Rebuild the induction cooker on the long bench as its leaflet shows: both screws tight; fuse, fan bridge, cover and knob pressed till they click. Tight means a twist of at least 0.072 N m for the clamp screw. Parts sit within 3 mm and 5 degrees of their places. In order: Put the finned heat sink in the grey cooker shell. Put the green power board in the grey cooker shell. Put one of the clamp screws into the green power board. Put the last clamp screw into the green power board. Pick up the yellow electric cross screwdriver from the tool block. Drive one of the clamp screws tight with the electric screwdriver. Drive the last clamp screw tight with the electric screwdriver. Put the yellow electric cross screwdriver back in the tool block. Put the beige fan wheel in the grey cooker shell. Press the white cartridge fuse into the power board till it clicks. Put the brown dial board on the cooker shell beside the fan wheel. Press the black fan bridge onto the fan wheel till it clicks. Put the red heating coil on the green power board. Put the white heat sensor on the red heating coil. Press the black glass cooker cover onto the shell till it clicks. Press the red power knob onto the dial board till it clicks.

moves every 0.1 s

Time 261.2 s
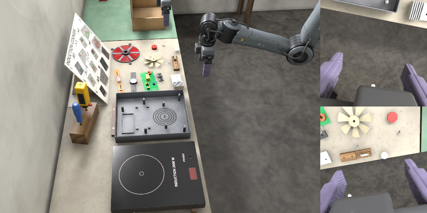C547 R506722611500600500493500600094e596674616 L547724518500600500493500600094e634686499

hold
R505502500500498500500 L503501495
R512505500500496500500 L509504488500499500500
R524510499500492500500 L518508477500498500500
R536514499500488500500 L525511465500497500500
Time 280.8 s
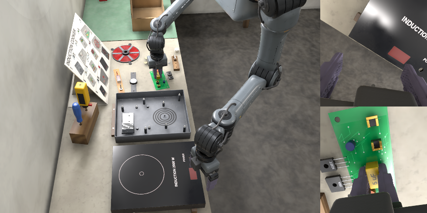C547 R496778565502600501403502476017e546673613 L534744394500600500454500589094e592685464

R500486500e495494509
R501480499500501500500
R500475498500502500500
R498474495500505500500
R498478492500509500500
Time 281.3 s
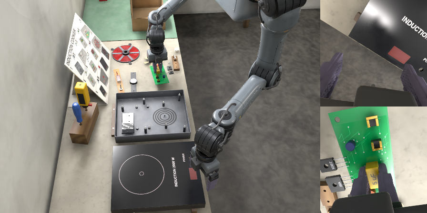C547 R496767564501600501402501480017e547671616 L534744394500600500454500589094e592685464

R497483489500514500500
R497486486500518500500
R496489481500522500500
R495493478500526500500
R495496476500528500500
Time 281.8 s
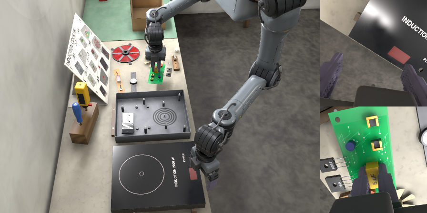C547 R494760555501600500402501518017e553678604 L534744394500600500454500589094e592685464

R495499477501528500500
R495500478501527500500
R496500479500527500500
R496499479500526500500
R495499479500526501500
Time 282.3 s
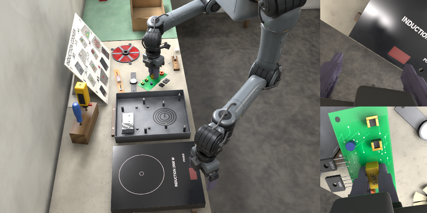C547 R491760543502600500424501565017e558683588 L534744394500600500454500589094e592685464

R495500479500526501500
R496500480500525500500
R496499479500525500500
R495499479500526501500
R495500479500526501500
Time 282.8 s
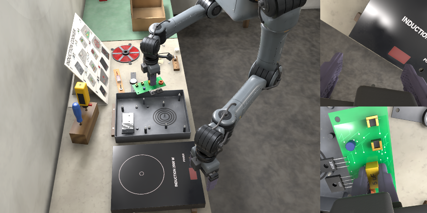C547 R489760531501600500465500594017e557684582 L534744394500600500454500589094e592685464

R495500479500525500500
R496500479500525500500
R496499479500526501500
R496500479500526501500
R495500479500525500500
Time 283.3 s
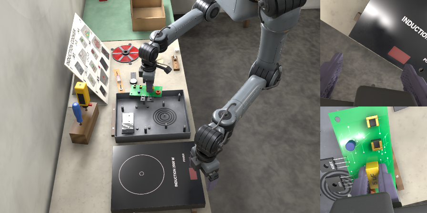C547 R486760520500600500514500599017e552686578 L534744394500600500454500589094e592685464

R495499479500525500500
R496499479500526500500
R496500480500526500500
R495500479500525501500
R495499479500525501500
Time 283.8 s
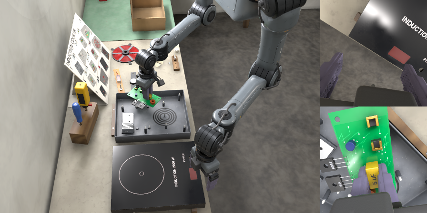C547 R484760508500600500560500580017e547687570 L534744394500600500454500589094e592685464

R496499479500526500500
R496500479500526500500
R496500479500525500500
R495500479500526500500
R495501478500527500500
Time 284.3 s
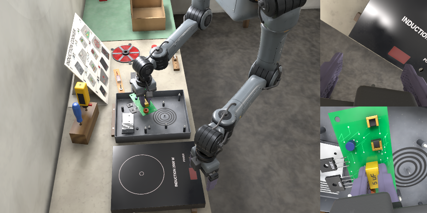C547 R481760497501600500591499541017e542687560 L534744394500600500454500589094e592685464

R496505479500524501500
R497509483500520501500
R498514489500515500500e495498485
R498518493500509500500
R499519497500504500500
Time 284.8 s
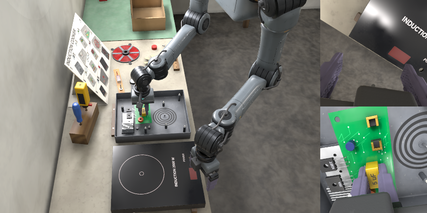C547 R480766488501600500600499508017e538686550 L534744394500600500454500589094e592685464

R500516499
R500509500
R500503500
hold
hold
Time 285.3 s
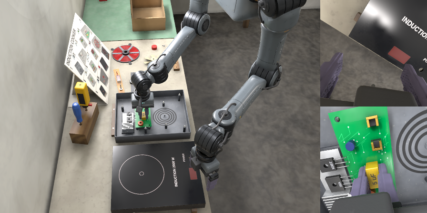C547 R480771488501600500600499507017e538685548 L534744394500600500454500589094e592685464

R499503500501501501500
R499507500
R499507500
R500506500
R500504500
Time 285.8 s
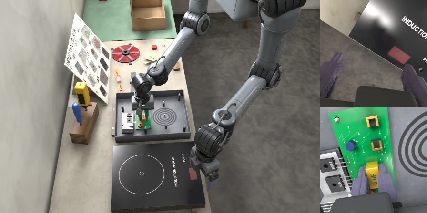C547 R479774488500600501600500506017e537685547 L534744394500600500454500589094e592685464

hold
hold
R500500500500500500500
hold
hold
hold
R500500500500500500513
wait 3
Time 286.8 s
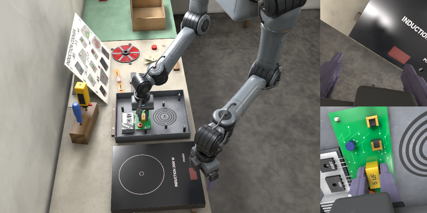C547 R479774488500600500600500506028e538685547 L534744394500600500454500589094e592685464

hold
hold
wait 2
R500491501501500500500
R501484501
R500488501e499502511
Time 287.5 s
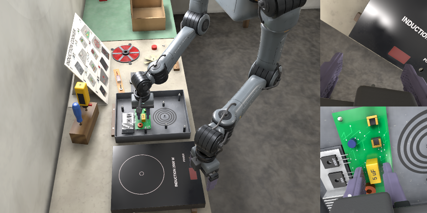C547 R479771488500600501600500506030e538685548 L534744394500600500454500589094e592685464

Re494502513
Re492501512
Re492501510
Re492501509
Re491500509
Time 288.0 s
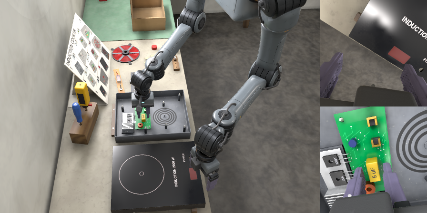C547 R480770488499600501600500506030e534686554 L534744394500600500454500589094e592685464

R502493505499501500497
R505482515499503500500
R510481529500506500500
R513490542501509500500
R515498550500510499500
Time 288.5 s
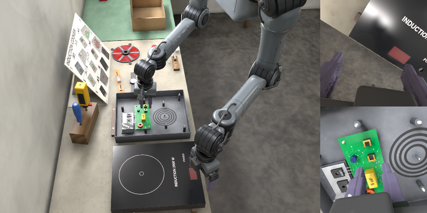C547 R483763500499600501600501498027e541687566 L534744394500600500454500589094e592685464

R516500553500510500497
R516501552500510500500e532494533
R516501552500510500497e533492528
R515500552501510500500
R516500552501510500497
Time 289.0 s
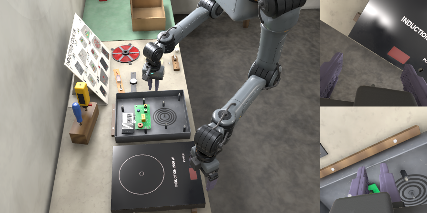C547 R492763529500600501598501479021e561684582 L534744394500600500454500589094e592685464

R516500552500510500500
R516500552500510500500
R516500551500511500500
R515500551500511500500
R515500551500510500500e527489480
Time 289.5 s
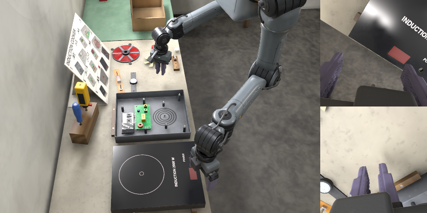C547 R501763558500600500591500459018e583676579 L534744394500600500454500589094e592685464

R515501552501510500497e520491479
R515500553501510500500e512495476
R516500552500510500500e505498478
R515506547500509500500e499501491
R511516536500507500500e495503503
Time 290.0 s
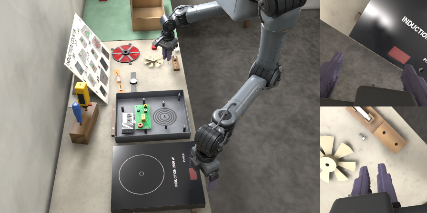C547 R509764586499600500582500443015e588674568 L534744394500600500454500589094e592685464

R506522523500505500500
R503522510
R501516502
R500507500
R499501500501500500500
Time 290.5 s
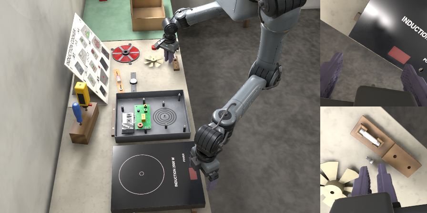C547 R511773592500600500580500440015e586675572 L534744394500600500454500589094e592685464

hold
hold
hold
R500503500500496500500
R500506499499492500500
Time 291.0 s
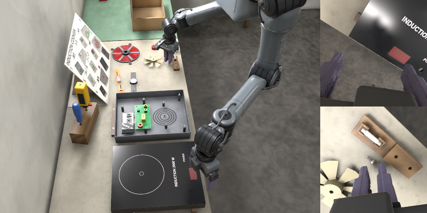C547 R511774592500600500582501443015e586675573 L534744394500600500454500589094e592685464

R500508499499490499500
R500509499500490499500
R499509499500494500500
R500508500
R500505500
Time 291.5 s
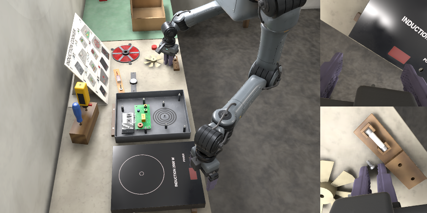C547 R511779591500600500588500453015e584676577 L534744394500600500454500589094e592685464

R500502500
hold
R500500500500499500497
Re501499505
hold
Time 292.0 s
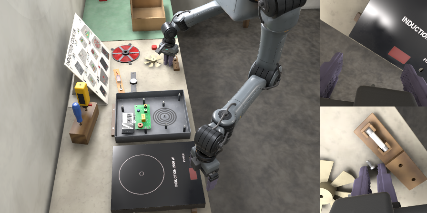C547 R511779591500600500588500453015e584675578 L534744394500600500454500589094e592685464

hold
hold
R500500500500500500497
R500500500
R500500500500500500497
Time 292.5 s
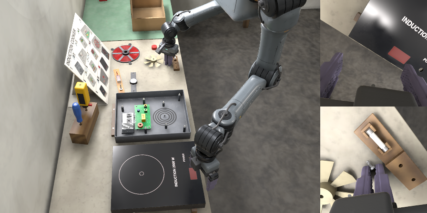C547 R511779591500600500588500453009e584675579 L534744394500600500454500589094e592685464

hold
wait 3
R500493500
R500485500
R500481502500497500500
R501481504500492500500
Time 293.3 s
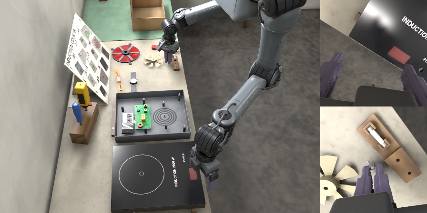C547 R511774592500600500589500455008e586675577 L534744394500600500454500589094e592685464

R501484508500486500500
R501488511500480500500
R501493514500474500500e498496526
R501497515500470500500e497494533
R501499516500471500500e496493532
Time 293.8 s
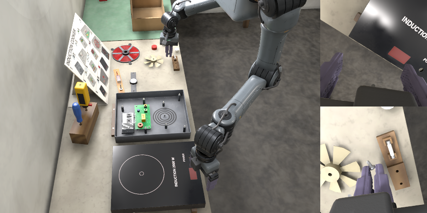C547 R511768598500600500600500495008e586672587 L534744394500600500454500589094e592685464

R502500514500473499500e495492531
R502500513500473499500
R501500514499473500500
R501500514499473500500
R501500515500473500500
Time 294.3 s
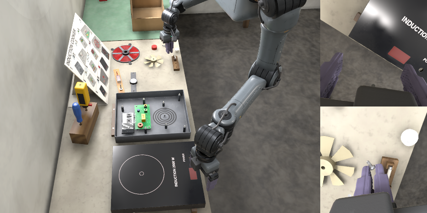C547 R512768606500600500589500546008e583667603 L534744394500600500454500589094e592685464

R501501515500472500500
R502501516500470500500
R502503514500473500500
R501506512499478500500
R500510507499485500500
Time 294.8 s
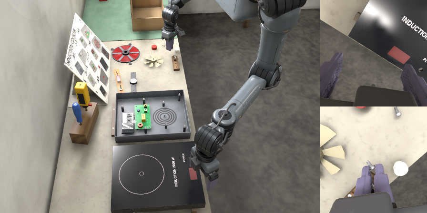C547 R513769614500600500555500584008e579660616 L534744394500600500454500589094e592685464

R500513505500491500500
R500517502500496500500
R500519500
R500515500
R500509499
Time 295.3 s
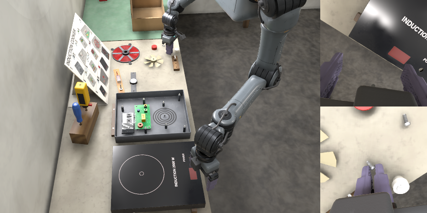C547 R513778615500600500547500588008e574663617 L534744394500600500454500589094e592685464

hold
hold
hold
R501500500501500500514
hold
R500500500
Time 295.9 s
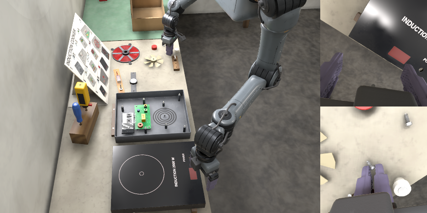C547 R513779615500600500547499588008e574663616 L534744394500600500454500589094e592685464

hold
hold
hold
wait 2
R500497500
R500494500500498500500
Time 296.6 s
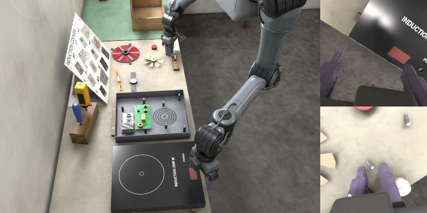C547 R513778615500600500547500588022e574663616 L534744394500600500454500589094e592685464

R500493501500494500500
R500493502499488500500
R500493502499480500500
R501494502500473500500e491484521
R501495503500468500500
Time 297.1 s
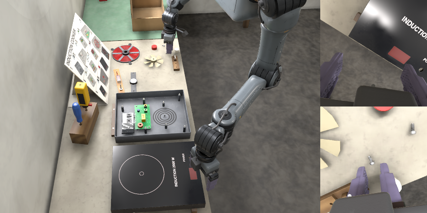C547 R513775616500600500519500598022e573657623 L534744394500600500454500589094e592685464

R500496503500468500500
R500497502500480500500
R500499500500493500500
hold
R500500500
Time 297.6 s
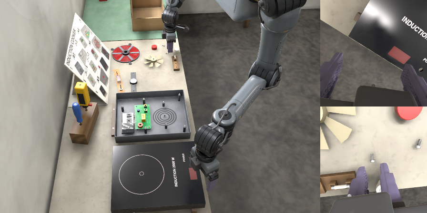C547 R513774616500600500487500599022e569653629 L534744394500600500454500589094e592685464

R500501501500501500500
R500507500500504500500
R500512498500506500500
R500512498
R500510500
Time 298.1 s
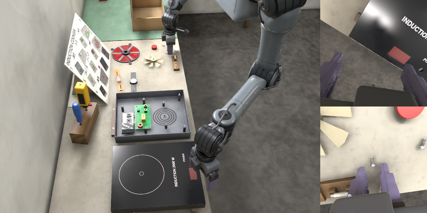C547 R513778616500600500493500600022e568656627 L534744394500600500454500589094e592685464

hold
hold
R501500500
R501500500500500500497
hold
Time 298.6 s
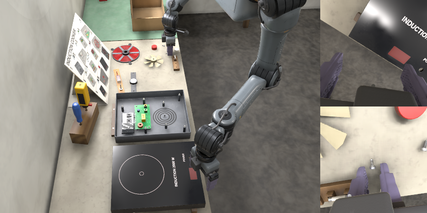C547 R513779616500600500493500600022e568657626 L534744394500600500454500589094e592685464

hold
hold
R500500501500500500497
hold
R500500500500500500497
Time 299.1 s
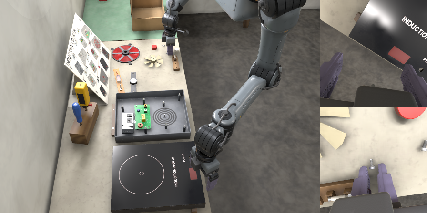C547 R513779616500600500493500600016e568657626 L534744394500600500454500589094e592685464

hold
R500500500500500500497
hold
R500500500500500500497
hold
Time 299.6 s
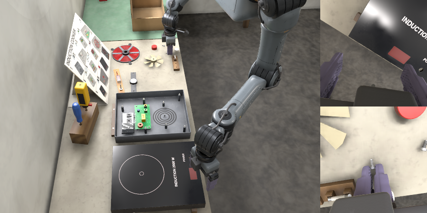C547 R513779616500600500493500600008e568657626 L534744394500600500454500589094e592685464

hold
hold
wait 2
R500491500
R499480499500501500500
R498469496499502499500
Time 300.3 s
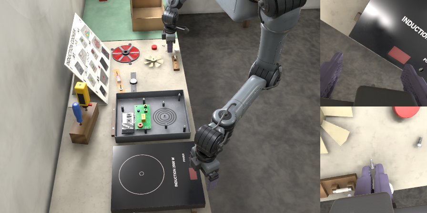C547 R513773616500600500494500600008e569654627 L534744394500600500454500589094e592685464

R497463490498504498500
R493468479498509495500
R490478468496515493500
R485489456495519490500
R483496449494522488500e461530486
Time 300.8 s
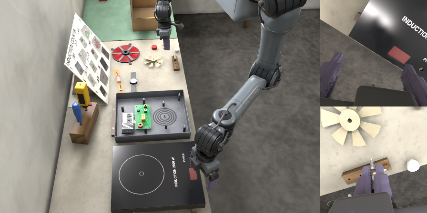C547 R508760599512599492520506598008e566658626 L534744394500600500454500589094e592685464

R481499445494523488500e452522493
R482499446494524487500e449515495
R482499445493524487500e450513493
R481498445493524487500e454511491
R481498445493524487500e459510488
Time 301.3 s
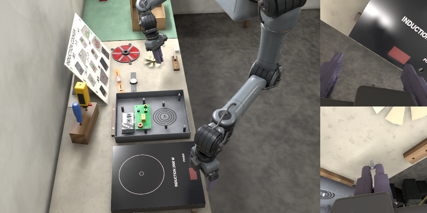C547 R498760569526592472562506578008e541667621 L534744394500600500454500589094e592685464

R481498445493524488500e465509485
R480499445492524489500e477513479
R479499444491524491500
R479498443489523494500
R478497444487523497500
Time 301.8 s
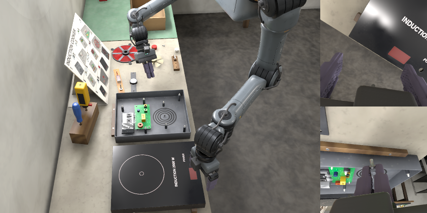C547 R487759538522580445591504542008e531675609 L534744394500600500454500589094e592685464

R477497446486524499500
R476498446486524500500
R476498446486524500500
R475497446486524500500
R475498447487524500500
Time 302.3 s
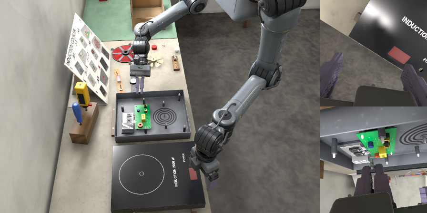C547 R473757508493562422600507496008e540683591 L534744394500600500454500589094e592685464

R475498448487524500500e524512448
R476498450487524500500e522509444
R478501453488523500500e517504444
R482511465491518500500e505501452
R488521477494512500500
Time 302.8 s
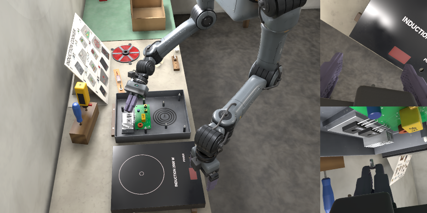C547 R462760484463545419591500458008e547687563 L534744394500600500454500589094e592685464

R494522490
R498518498
R500511501
hold
R501501500500501500500
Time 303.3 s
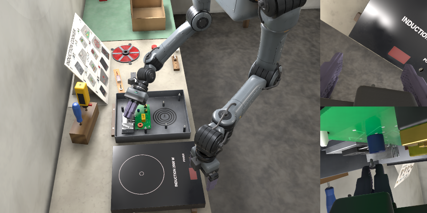C547 R461766483460544419590500456008e542687559 L534744394500600500454500589094e592685464

hold
R500500500
R500500500
R501502499498499501500
R503504499496499501500
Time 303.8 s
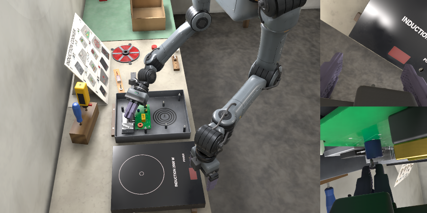C547 R461767482460542418590500456008e541687559 L534744394500600500454500589094e592685464

R501505500
R501506501498500500500
R500505500
R500505500
hold
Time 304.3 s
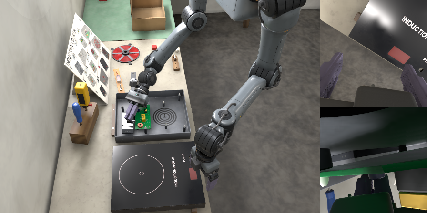C547 R462770483460539417590499456008e537687559 L534744394500600500454500589094e592685464

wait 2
R501501501
R502501502
R502501503
R501500503
R500500501
